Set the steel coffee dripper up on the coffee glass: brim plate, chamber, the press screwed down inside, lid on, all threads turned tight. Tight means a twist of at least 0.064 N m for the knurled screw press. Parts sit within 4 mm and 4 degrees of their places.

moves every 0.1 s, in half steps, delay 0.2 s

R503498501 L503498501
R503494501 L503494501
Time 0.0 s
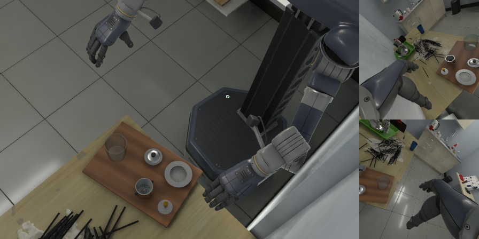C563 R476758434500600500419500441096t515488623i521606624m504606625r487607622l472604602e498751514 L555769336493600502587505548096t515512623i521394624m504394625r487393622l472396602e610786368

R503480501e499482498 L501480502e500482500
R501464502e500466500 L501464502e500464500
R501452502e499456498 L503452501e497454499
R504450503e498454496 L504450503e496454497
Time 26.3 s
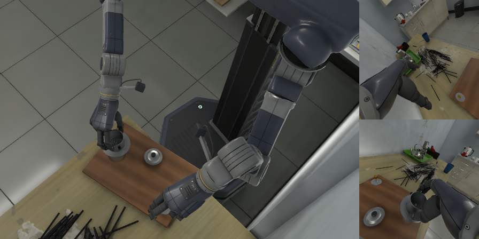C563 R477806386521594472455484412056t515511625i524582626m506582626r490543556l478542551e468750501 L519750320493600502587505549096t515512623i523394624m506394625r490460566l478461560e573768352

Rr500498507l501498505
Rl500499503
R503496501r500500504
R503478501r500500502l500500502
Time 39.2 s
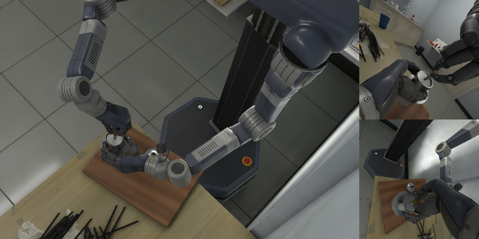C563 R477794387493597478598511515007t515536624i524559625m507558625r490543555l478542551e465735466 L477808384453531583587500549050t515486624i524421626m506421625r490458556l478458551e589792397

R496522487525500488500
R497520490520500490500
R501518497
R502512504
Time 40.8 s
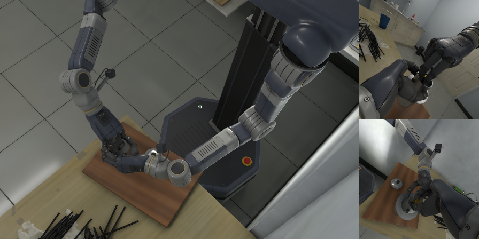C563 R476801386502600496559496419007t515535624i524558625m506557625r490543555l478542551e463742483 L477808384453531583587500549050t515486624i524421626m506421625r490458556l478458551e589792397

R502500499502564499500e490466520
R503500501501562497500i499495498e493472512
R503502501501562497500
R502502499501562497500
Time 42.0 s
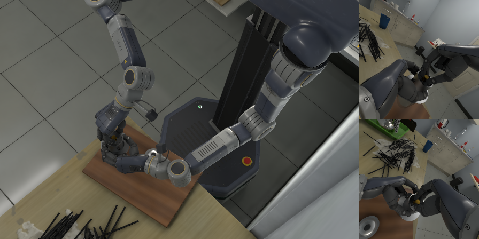C563 R476801385503600495414501450007t514534624i523557624m505556625r490543555l478542551e467749477 L477808384453531583587500549050t515486624i524421626m506420625r490458556l478458551e589792397

R501502502505602496500
R504502503505568496500
R504502503504526498500t504515495i500498499
hold
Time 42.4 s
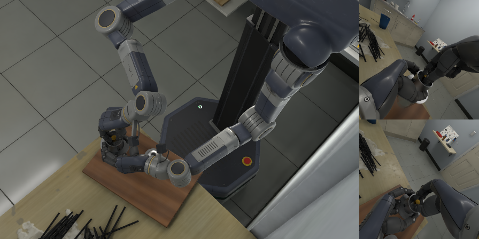C563 R476801385502600495403503522007t513534624i523556624m505557625r490543555l478542551e476754457 L477808384453531583587500549050t515486624i524420626m506420625r490458556l478458551e589792397

hold
R501500502t504513496m500494497
R501498502t501505499i500499500m500497499
R503492501505500502500t500499500i500501500m500501500
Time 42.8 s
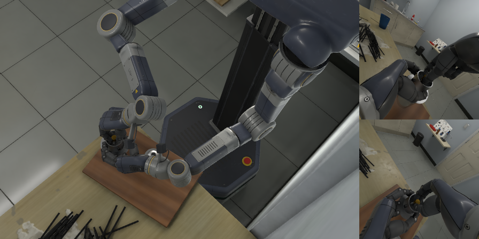C563 R476801385502600495404503528007t513534624i524557624m505557625r490543555l478542551e478754454 L477808384453531583587500549050t515485624i524420626m506420625r490458556l478458551e589792397

R503484501509494505500t500498500i500502500m500502500
R503484501506456504500t500497500i500503500m500503500e477480518
R501492502503416501500t500496500i500504500m500504500e456480561
R501496506500400500500t501496500i500504501m500505500r500498504l500498503e452480583
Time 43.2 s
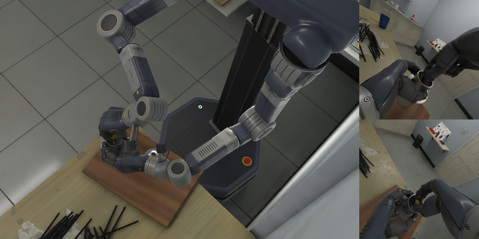C563 R476799385500600499401500513012t513532624i524559624m505559625r490543555l478542551e476751455 L477808384453531583587500549050t515486625i524421626m506420625r490458556l478458551e589792397

R503496505500396500500i500504501l500499503
R502496504500396500500m501503500r500498507l501498506e464478595
R503498501500398500500t501500500i500502500r500500504l501500503
R504500503499402498500r500500504l500500503e477466576
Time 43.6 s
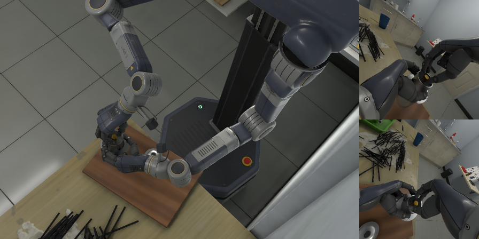C563 R476798385500600500420500440020t514528624i524563625m506564625r490541560l478540554e466747474 L477808385453531583587500549050t515486625i524421626m506420625r490458556l478458551e589792397

R504500503499406498500r500500502l500500502e476444556
R501498502499416498500r500500502
R498496501499426498500r500500502
R498498501499432498500l500500501
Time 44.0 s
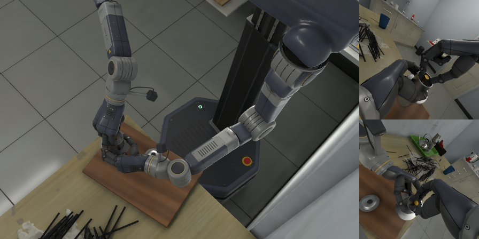C563 R477798386500600501479501402021t515529625i524564625m506565625r490541564l478540558e462737486 L477808385453531583587500549050t515486625i524421626m506420625r490458556l478458551e589792397

R499498498499434498500r500499501
R501496497500432500500r500499501
R502498499498430501500l501499501
R503500501497422499500
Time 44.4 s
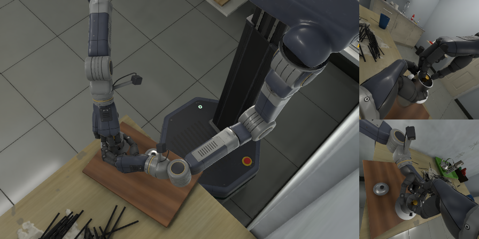C563 R476798386500600501524501403021t515529625i524564625m506565625r490541566l478540559e461735487 L477808385453531583587500549050t515486625i524421626m506420625r490458556l478458551e589792397

R503500501500410500500
R503500501500402500500
R503502501500398500500e522486394
R502502499500396500500
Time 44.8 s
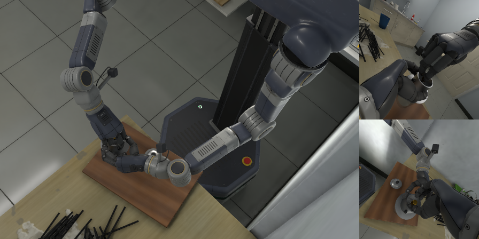C563 R476798385500600500577500436021t515529625i524564625m506565625r490540566l479539560e464741478 L477808385453531583587500549050t515486625i524421626m506420625r490458556l478458551e589792397

R502502499501396502500
R503502501501420502500
R503498501501462502500
hold
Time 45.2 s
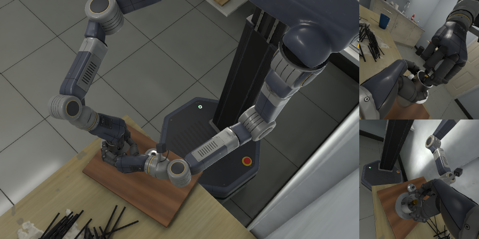C563 R476799385501600500600499507021t515529625i524564625m506565625r490540566l479539560e470737453 L477808384453531583587500549050t515486625i524421626m506420625r490458556l478458551e589792397

hold
hold
hold
R500508504t500505500i500497500m500496500
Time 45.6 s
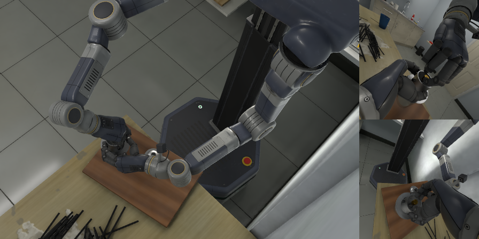C563 R476799385500600500599500516021t515529625i524564625m506565625r490540566l479539560e473736448 L477808384453531583587500549050t515486625i524421626m506420625r490458556l478458551e589792397

R501516506i500496500m500495500
R501514506t500505500i500496500m500495500
Rt500505500i500496500m500495500
Rt500505500i500496500m500495500
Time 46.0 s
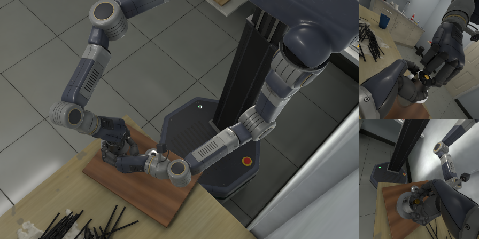C563 R476801386500600500599500516014t515533625i524562625m506561625r490540566l479539560e473737448 L477808384453531583587500549050t515486625i524421626m506420625r490458556l478458551e589792397

Rt500500499i500496501m500499500
Ri500495500
R501498502498506501500t501507498i499499499m500496498e494494505
R501500502499544503500t501513497i499498498m499493497r500500498l500500498e472504547
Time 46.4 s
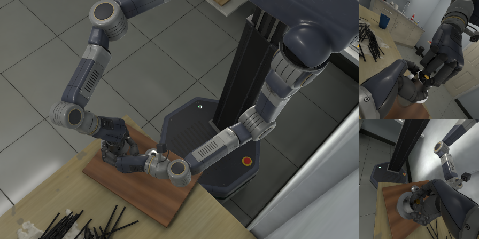C563 R476801386500600500599500516010t515533624i524557626m507559626r490540566l479539560e474737448 L477808384453531583587500549050t515486625i524421626m506420625r490458556l478458551e589792397

R502500504501584502500t502517496i498496498m499492497r500500497
R501498506499600498500t501513496l501500497
R502498504497604499500t501513496i499494498m500492497r500500497e472524611
R504498503497604499500t502514495i499493497m500491496r500500497l501501497
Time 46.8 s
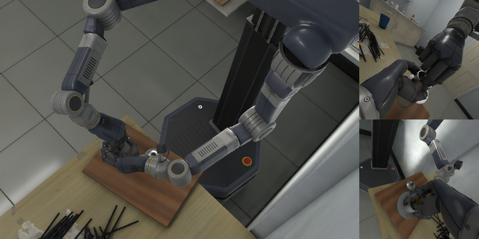C563 R476802386499600501597501474007t515536624i524558625m506559626r490540564l479539558e468739459 L477808384453531583587500549050t515486624i524421626m506420625r490458556l478458551e589792397

R504498503497600499500r500500497e486502587
R503498501499590498500r500500497l500500498
R503498501500578500500r500500497l500500498 L503498501
R503498501498572501500
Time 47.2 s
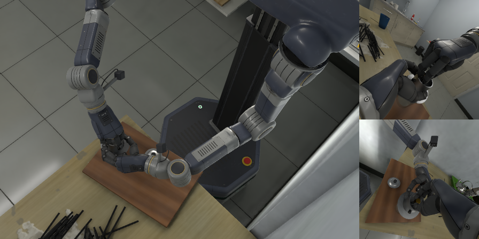C563 R476802386500600501545501411007t515536624i524558625m506559626r490540560l479540554e463741485 L477808385453531583587500549050t515486625i524421626m506420625r490458556l478458551e589792397

R503498501498570501500e497492517 L503500501
R503498501500568500500t501514496r500501498l500501498
R503500501500568500500
R503500501500576500500
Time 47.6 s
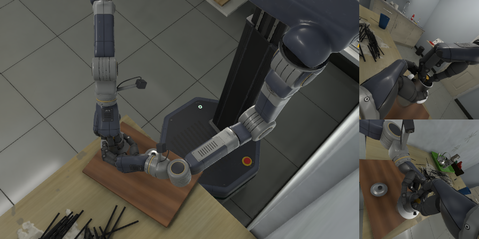C563 R476802387500600500499500400007t515536624i524558625m506559626r490540558l479540553e462739489 L477808385453531583587500549050t515486625i524421626m506420625r490458556l478458551e589792397

R503498501500586500500t501514495r499501499l500501499
R502498499498594501500e523544442 L503498501
R502500499498602501500
R500500500501604502500r500502499e533532406 L503500501
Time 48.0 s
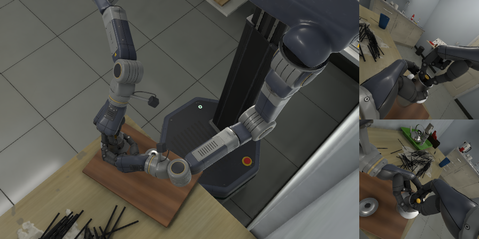C563 R477801387500600500435500424007t515536624i524558625m506559626r490541556l478541551e466748481 L477808385453531583587500549050t515486625i524421626m506420625r490458556l478458551e589792397

R501498502503604501500
R501498502503606501500e546518402
R501500502501604502500
R504500503501576502500
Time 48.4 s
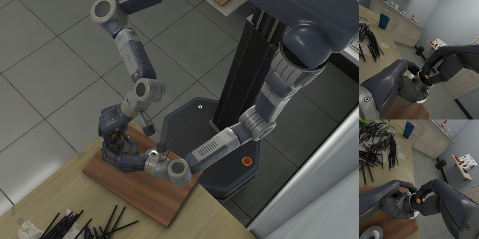C563 R477801386500600500400500494007t515536624i524558625m506559626r490543556l478542551e475755461 L477808385453531583587500549050t516486625i524420626m506420625r490458556l478458551e589792397

R504498503500534500500
Rt500512496i498494498m500492497
Rt500511497i499495499m500493497 L501498502
hold
